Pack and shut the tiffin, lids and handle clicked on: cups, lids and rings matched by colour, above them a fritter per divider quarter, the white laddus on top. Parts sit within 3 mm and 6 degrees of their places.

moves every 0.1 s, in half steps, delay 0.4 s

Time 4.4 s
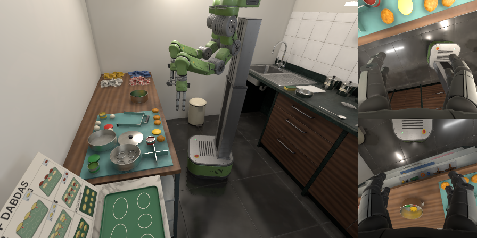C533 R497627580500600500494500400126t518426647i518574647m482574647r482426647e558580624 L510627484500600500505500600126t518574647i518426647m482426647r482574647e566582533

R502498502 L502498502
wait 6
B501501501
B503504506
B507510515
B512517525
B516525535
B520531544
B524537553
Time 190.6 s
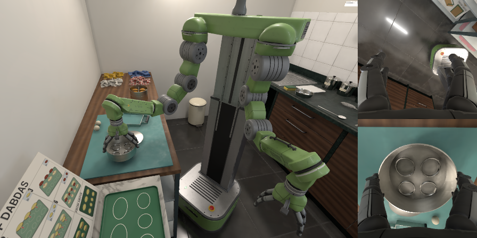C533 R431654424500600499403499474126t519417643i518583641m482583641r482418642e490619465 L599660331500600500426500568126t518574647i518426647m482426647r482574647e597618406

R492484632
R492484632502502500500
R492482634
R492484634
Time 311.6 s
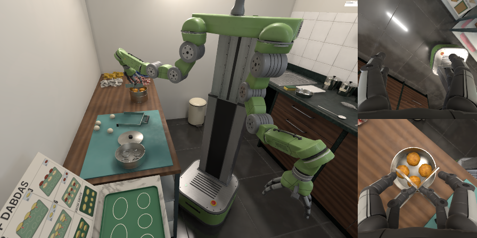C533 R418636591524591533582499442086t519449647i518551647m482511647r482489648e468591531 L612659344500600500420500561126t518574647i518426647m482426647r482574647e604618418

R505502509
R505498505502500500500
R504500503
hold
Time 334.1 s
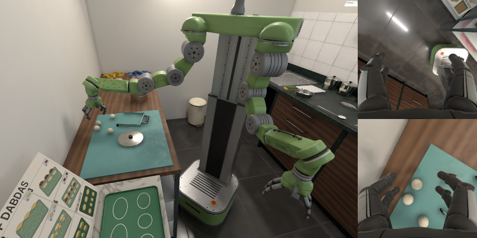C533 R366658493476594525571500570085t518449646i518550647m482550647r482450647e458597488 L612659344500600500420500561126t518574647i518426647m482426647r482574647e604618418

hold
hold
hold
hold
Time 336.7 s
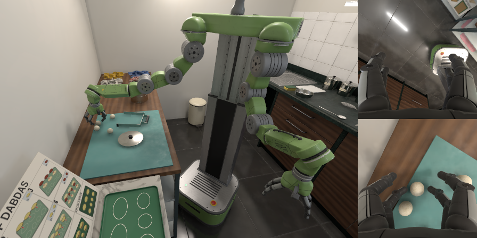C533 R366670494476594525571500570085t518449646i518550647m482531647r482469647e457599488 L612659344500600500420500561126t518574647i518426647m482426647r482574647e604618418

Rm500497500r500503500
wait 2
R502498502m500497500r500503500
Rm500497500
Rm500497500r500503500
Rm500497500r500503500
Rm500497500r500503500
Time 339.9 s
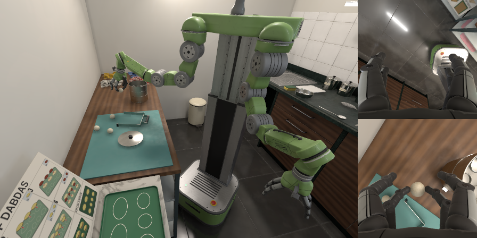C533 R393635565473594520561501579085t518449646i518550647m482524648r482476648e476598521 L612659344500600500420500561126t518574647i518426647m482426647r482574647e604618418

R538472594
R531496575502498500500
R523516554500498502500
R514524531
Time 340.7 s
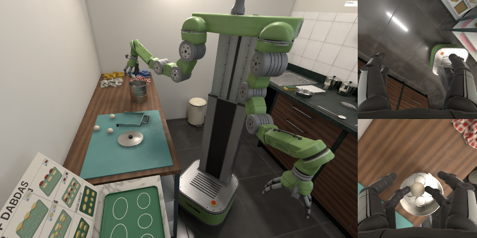C533 R407626604472594519557500582085t518449646i518550647m482524648r482476648e478588540 L612659344500600500420500561126t518574647i518426647m482426647r482574647e604618418

hold
hold
hold
hold
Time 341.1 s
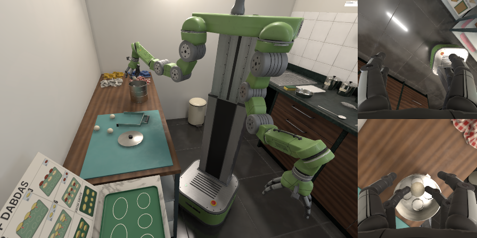C533 R407629604472594520557500582085t518449646i518550647m482524648r482476648e478589540 L612659344500600500420500561126t518574647i518426647m482426647r482574647e604618417

hold
R502498498
R503498496
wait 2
R502498500
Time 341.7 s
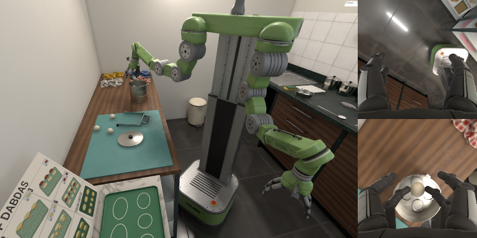C533 R407629604472594520557500582085t518449646i518550647m482524648r482476648e478589540 L612659344500600500420500561126t518574647i518426647m482426647r482574647e604618418

hold
R502510500
R502530500
R502548498
R502556498
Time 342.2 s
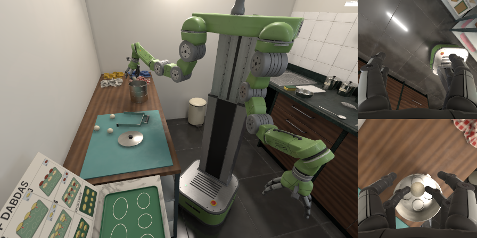C533 R407629604472594520557500582085t518449646i518550647m482524648r482476648e478590540 L612659344500600500420500561126t518574647i518426647m482426647r482574647e604618418

R502548500
R502534500
R502520500
R504514500
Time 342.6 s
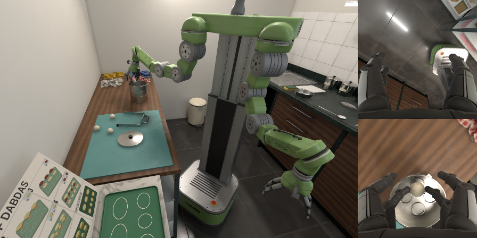C533 R407638604472594520557500582085t518449646i518550647m482524648r482476648e479594539 L612659344500600500420500561126t518574647i518426647m482426647r482574647e604618418

R502508500
hold
hold
hold
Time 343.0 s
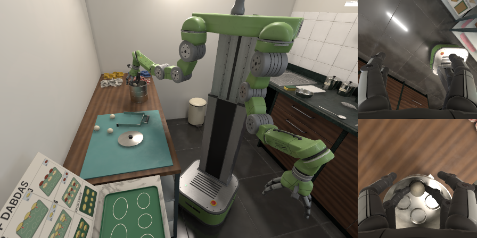C533 R407645604472594520557500582085t518449646i518550647m482524648r482476648e479596538 L612659344500600500420500561126t518574647i518426647m482426647r482574647e604618418

Rm500503500r500497500
hold
hold
Rm500503500r500497500
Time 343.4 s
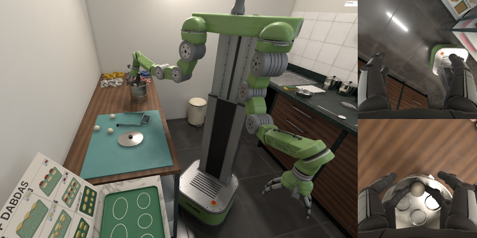C533 R407645604472594520557500582085t518449646i518550647m482524648r482476648e479596538 L612659344500600500420500561126t518574647i518426647m482426647r482574647e604618418

Rm500502499r500498499
Rm500502499r500498499
hold
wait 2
R504474500e500484502 Le500502500
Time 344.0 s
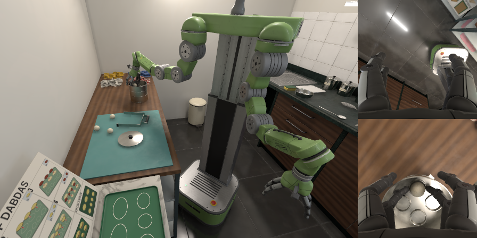C533 R407645604472594520557500582085t518449646i518550647m482529647r482471647e479596538 L612659344500600500420500561126t518574647i518426647m482426647r482574647e604618418

R502446498
R499418488
R494412468500502500500
R482436432500504500500
R470474399498506500500
R465510381498506500500
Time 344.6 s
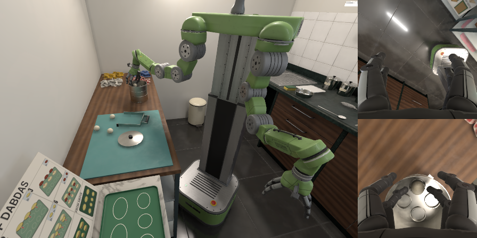C533 R407638604472594520557500582085t518449646i518550647m482529647r482471647e479592538 L612659344500600500421500561126t518574647i518426647m482426647r482574647e604619417

R465526377500508500500
R465534379500508498500
R465532381500508500500
R467532381498508500500
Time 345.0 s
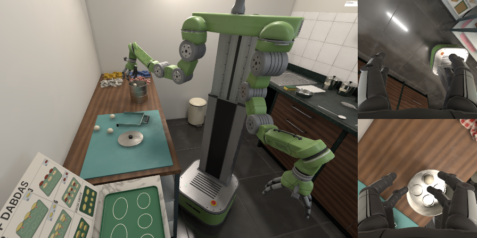C533 R402628588472594520560500580085t518449646i518550647m482529647r482471647e478593529 L612659344500600500420500561126t518574647i518426647m482426647r482574647e604619418

R467532381498508500500
R467532381498508500500
R466532383500510500500
R465532381500510500500
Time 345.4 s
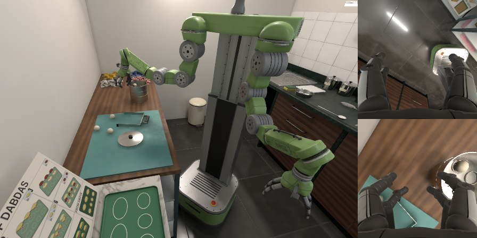C533 R394635559474594523565500576085t518449646i518550647m482529647r482471647e477600516 L612659344500600500420500561126t518574647i518426647m482426647r482574647e604619417

R465532381498508500500
R467532381498508500500
R468532383498508500500
R468530383500508502500
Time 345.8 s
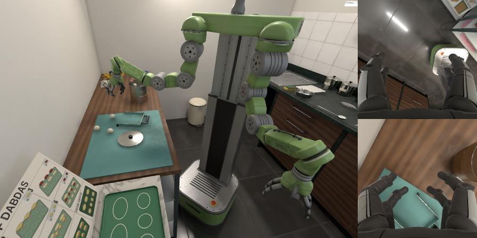C533 R387642537476594524570499572085t518449646i518550647m482529647r482471647e475603505 L612659344500600500420500561126t518574647i518426647m482426647r482574647e604619417

R468530383500506502500
R468528389498506502500
R472526401498504500500
R478520418498504500500
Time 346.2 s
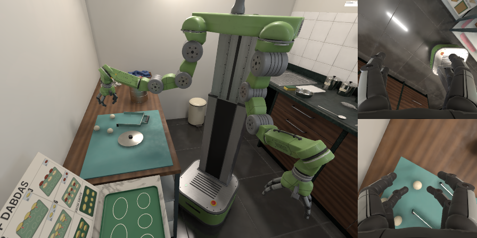C533 R379650509478594526575499567085t518449646i518550647m482529647r482471647e469603494 L612659344500600500420500561126t518574647i518426647m482426647r482574647e604619418

R482516436
R489510457
R495504472
R498502484
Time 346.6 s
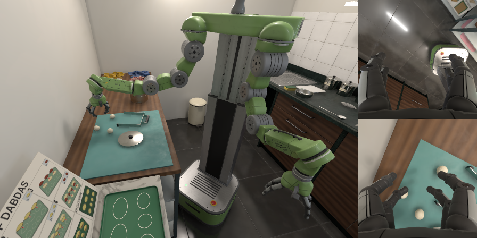C533 R372656487479594527577499564085t518449646i518550647m482529647r482471647e462599484 L612659344500600500420500561126t518574647i518426647m482426647r482574647e604619418

R499502490500502502500
R499500494
R500498496500500500500
hold
